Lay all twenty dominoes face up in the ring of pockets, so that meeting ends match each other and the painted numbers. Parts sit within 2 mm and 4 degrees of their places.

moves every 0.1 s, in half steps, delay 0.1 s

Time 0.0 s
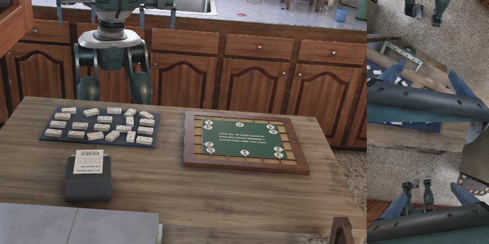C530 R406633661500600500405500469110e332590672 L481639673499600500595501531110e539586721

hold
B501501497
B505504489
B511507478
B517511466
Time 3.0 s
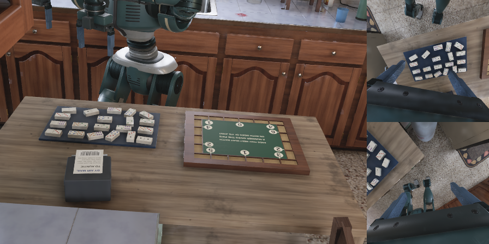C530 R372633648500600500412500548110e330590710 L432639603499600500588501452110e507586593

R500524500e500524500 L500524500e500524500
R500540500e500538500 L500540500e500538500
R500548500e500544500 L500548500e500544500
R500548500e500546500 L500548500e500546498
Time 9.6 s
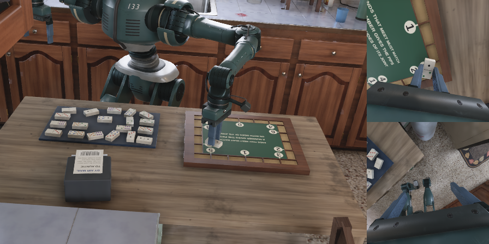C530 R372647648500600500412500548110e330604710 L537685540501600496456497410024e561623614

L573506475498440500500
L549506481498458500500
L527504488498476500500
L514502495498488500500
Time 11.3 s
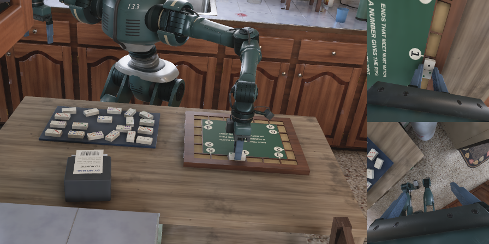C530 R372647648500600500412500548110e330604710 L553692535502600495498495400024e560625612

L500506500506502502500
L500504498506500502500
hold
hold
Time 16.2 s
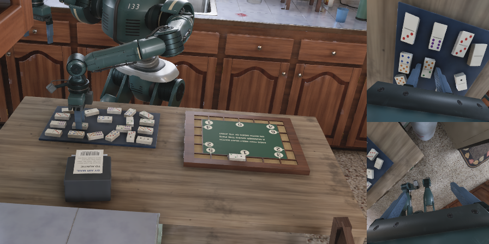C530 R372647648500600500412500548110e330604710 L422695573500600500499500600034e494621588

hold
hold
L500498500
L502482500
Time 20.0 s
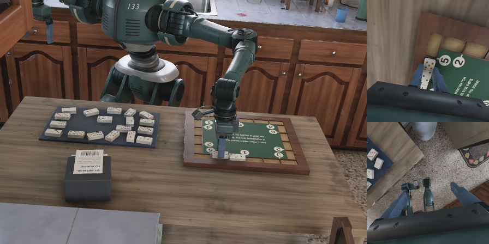C530 R372647648500600500412500548110e330604710 L540692536503600495502505600024e558626610

L498504502504500502500
L500504498506500504500
L500504498
hold
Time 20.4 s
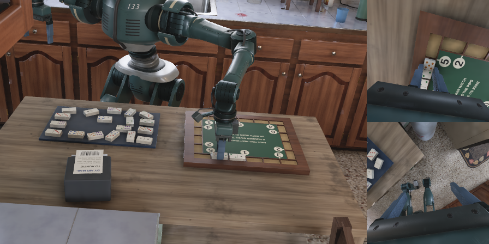C530 R372647648500600500412500548110e330604710 L539693536502600498502502600024e557626609

hold
L500502500500500500511
hold
hold
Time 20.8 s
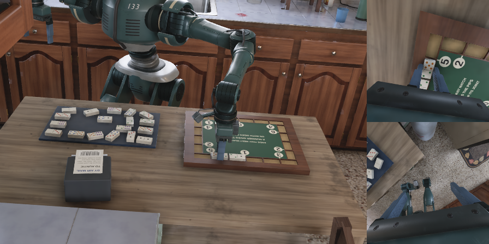C530 R372647648500600500412500548110e330604710 L539694536502600498502502600030e557626609

hold
L500492500
L498476502
L487466509
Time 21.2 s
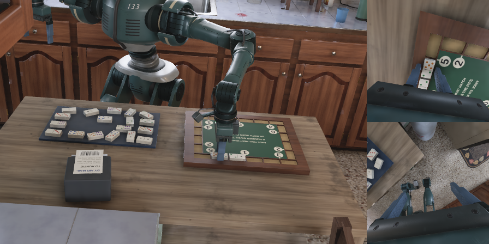C530 R372647648500600500412500548110e330604710 L539693536502600498502502600035e557626609

L469466518
L448472532502502500500
L425480545502506500500
L407486554500506500500e504494506
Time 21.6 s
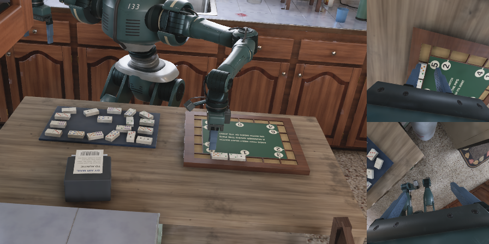C530 R372647648500600500412500548110e330604710 L531686541502600499503501600035e559625611

L396492563500506502500e498490498
L390498565502506502500
L388502568502508502500
L390506563502508500500
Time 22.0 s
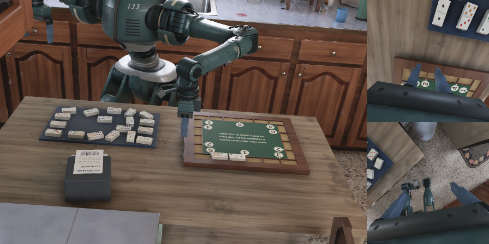C530 R372647648500600500412500548110e330604710 L508684554501600499508501600035e559623611

L392510563502506500500
L402516559502506502500e460484469
L417520550
L438518536500504502500
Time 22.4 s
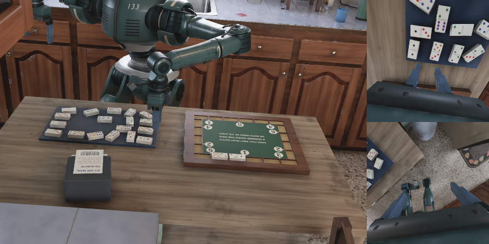C530 R372648648500600500412500548110e330604710 L485687567501600500513500599035e551621605

L461518523
L479514511
L492508505
hold
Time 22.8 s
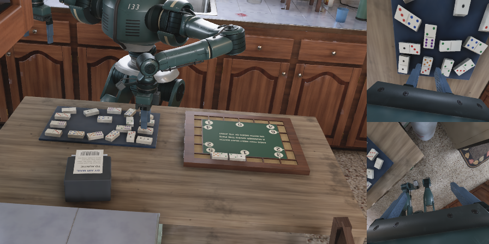C530 R372647648500600500412500548110e330604710 L478690572500600499515501599035e546620601

hold
hold
hold
L502502496502496500500
L504502494502494500500
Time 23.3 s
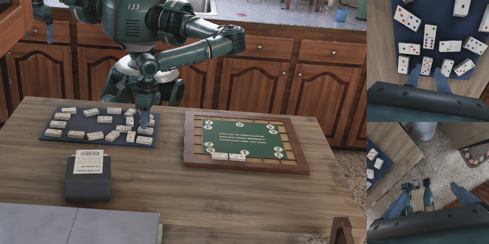C530 R372647648500600500412500548110e330604710 L478691571500600500514500599035e546620601

L504508496
L502514498
L500518500
L500518500
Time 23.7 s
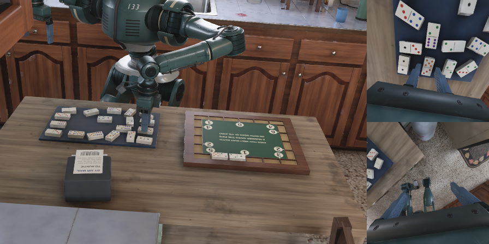C530 R372647648500600500412500548110e330604710 L478693571500600500512500599035e546621600

L500514500
L500508498500500500480
hold
hold
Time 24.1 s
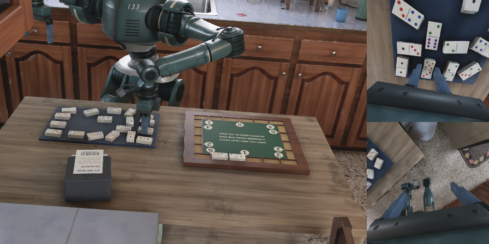C530 R372647648500600500412500548110e330604710 L478695570500600501512499599024e545622600

hold
L500498500
L500482500500498500500
L502466500500494500500
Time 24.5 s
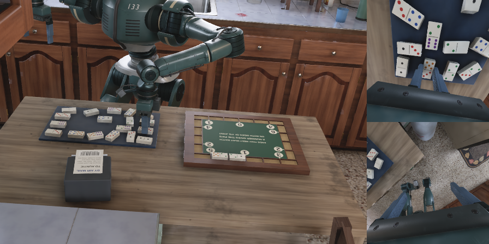C530 R372647648500600500412500548110e330604710 L478694570500600501511499599024e546621600

L510460493500482500500
L517462487500466500500
L529470480500444498500
L538480471498426498500
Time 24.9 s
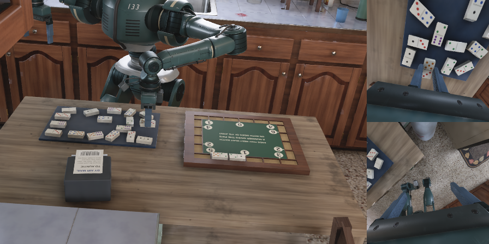C530 R372647648500600500412500548110e330604710 L482686568500600500486500599024e548620602

L542490467498416500500e517498513
L546494465498410500500e519498515
L548498465498406500500e517502513
L548500465498404500500e517506513
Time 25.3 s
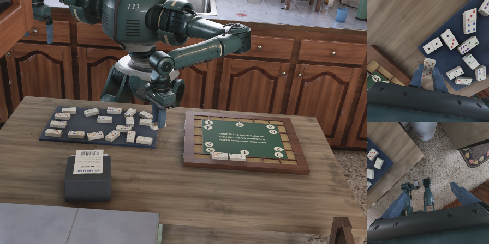C530 R372647648500600500412500548110e330604710 L490684561500600499434501575024e551620605

L548500465498406500500e515506511
L548500465498406500500e513502511
L546502465498406500500
L546500465498406500500
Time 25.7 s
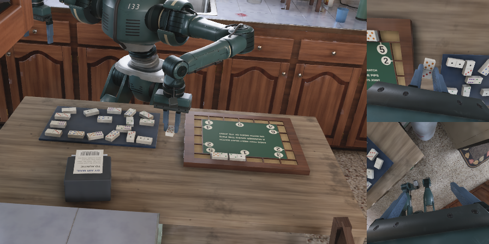C530 R372648648500600500412500548110e330604710 L502685553501600498400501505024e555621607

L548500465496406502500
L548500465496406502500
L548500465498406502500
L548502465498406502500
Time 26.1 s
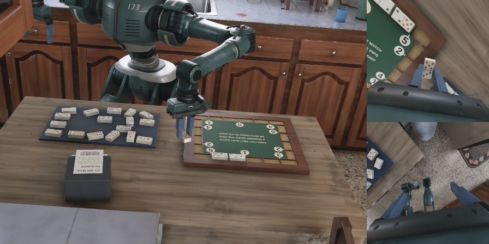C530 R372647648500600500412500548110e330604710 L512684546501600496416499446024e556622608

L546506465496408502500e498496498
L544510467496412502500
L538512471498422502500
L530514476498438502500
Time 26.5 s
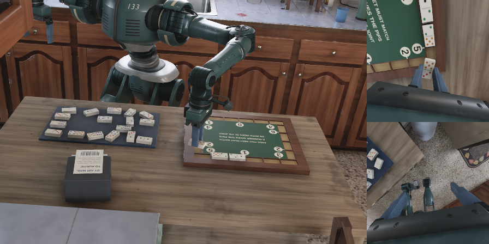C530 R372647648500600500412500548110e330604710 L523686538502600495475496403024e555622608

L521514483498456500500
L513512491498474500500
L506508496498488500500
hold
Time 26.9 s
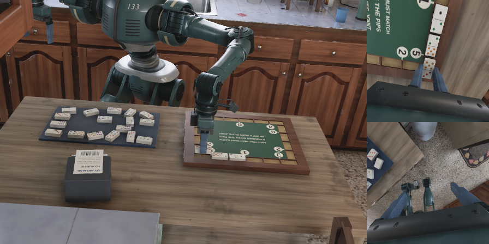C530 R372647648500600500412500548110e330604710 L526689536503600494497494400024e555623607

L500500500
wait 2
L498508502
L498516502
L498518500
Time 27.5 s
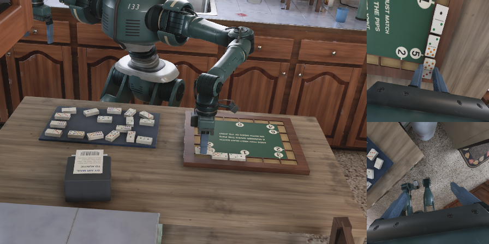C530 R372647648500600500412500548110e330604710 L526690536502600494497494400024e555623607

L498516500
L498510502
L498506502502500502500
L500504500504500504500
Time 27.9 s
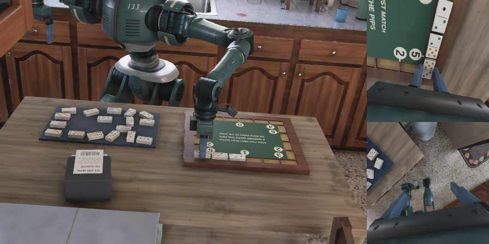C530 R372647648500600500412500548110e330604710 L525693536503600494497494400024e555624607

L500504500508500503500
hold
hold
hold
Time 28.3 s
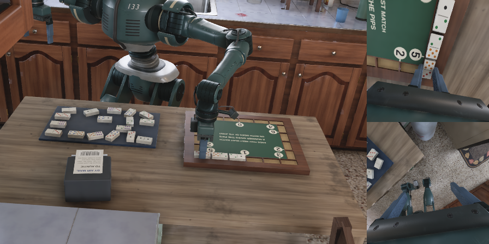C530 R372647648500600500412500548110e330604710 L525694536501600498498498400024e553624606

L500502500500500500511
hold
hold
hold
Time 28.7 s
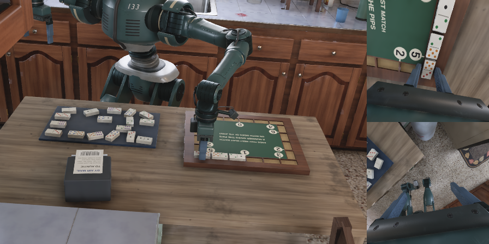C530 R372647648500600500412500548110e330604710 L525694536501600498498498400035e553624606

L500490500
L498476502
L491466511500504500500
L482466525500510500500
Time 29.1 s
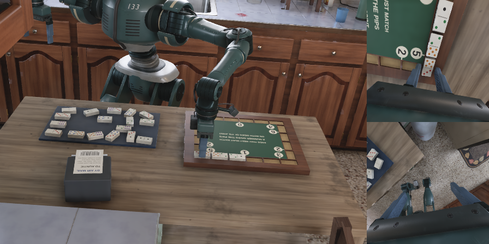C530 R372647648500600500412500548110e330604710 L525691536501600498497498400035e554624606

L465470544500516500500
L450480563502522500500
L439488578502526500500
L432494587502528500500
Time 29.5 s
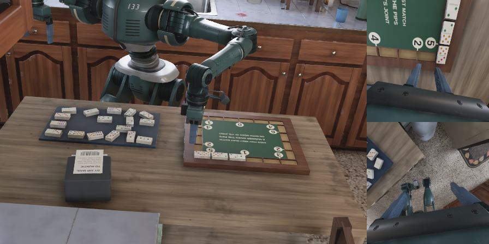C530 R372647648500600500412500548110e330604710 L516685547501600499484499401035e558623610

L430496591502530500500e511494513
L430500591502532500500
L428502591502532500500
L428504593502532500500
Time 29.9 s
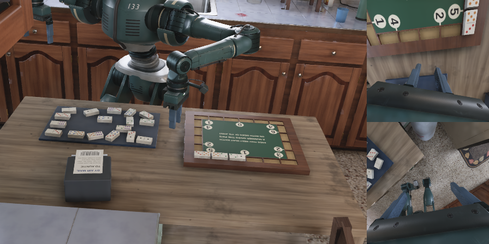C530 R372647648500600500412500548110e330604710 L501684567501600499462499408035e561623613

L428506591502532500500
L428510591504532502500
L435514582504528502500
L447520570502522500500
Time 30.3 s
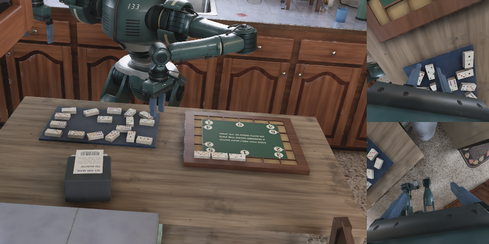C530 R372647648500600500412500548110e330604710 L485686586500600500441500419035e557622609

L459520551502518500500e472486476
L472518532502512502500
L485512517500506502500
L494508506500502500500
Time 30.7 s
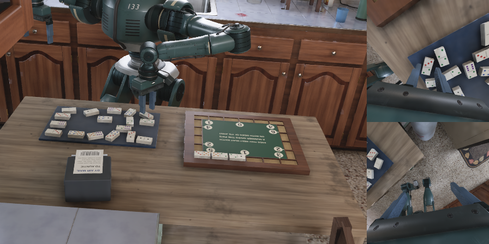C530 R372647648500600500412500548110e330604710 L477690596500600501432501427035e551620604

hold
hold
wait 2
L500508500
L500516500
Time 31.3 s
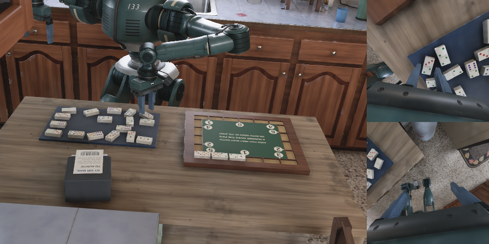C530 R372647648500600500412500548110e330604710 L477690596500600501432501427035e550620604

L500518500500500502500
L500516500
L500514500
L500508500500500500480
